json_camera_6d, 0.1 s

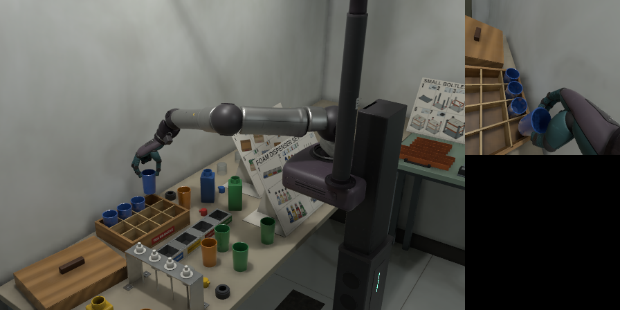R -315 67 1832, 0 90 43, -100 4 -8, 46, tips 15 16 124, 24 76 125, 6 77 125, -10 43 56, -22 41 51. Base. Camera 1026, 0 -90 -43
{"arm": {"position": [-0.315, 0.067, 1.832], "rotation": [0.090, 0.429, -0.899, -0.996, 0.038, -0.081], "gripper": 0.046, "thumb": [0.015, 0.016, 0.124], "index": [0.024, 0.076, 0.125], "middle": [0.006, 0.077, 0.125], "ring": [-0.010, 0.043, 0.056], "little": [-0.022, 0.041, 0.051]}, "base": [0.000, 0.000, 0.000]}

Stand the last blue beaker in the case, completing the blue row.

{"arm": {"position": [-0.313, 0.100, 1.847], "rotation": [0.090, 0.429, -0.899, -0.996, 0.039, -0.082], "gripper": 0.031, "thumb": [0.017, 0.032, 0.122], "index": [0.023, 0.068, 0.124], "middle": [0.006, 0.068, 0.123], "ring": [-0.011, 0.042, 0.056], "little": [-0.021, 0.041, 0.052]}, "base": [0.000, 0.000, 0.000]}
